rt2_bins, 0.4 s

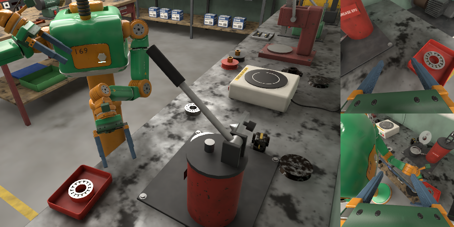R 221 -72 328, 6 75 -66, 100 -7 2, 80. L 456 50 60, 73 15 -67, 22 -97 3, 80. Camera 1079 91 637, -81 16 -56, 22 98 -3

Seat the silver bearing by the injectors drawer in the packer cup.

0 128 128 128 128 128 128 0 105 186 128 129 132 185 0
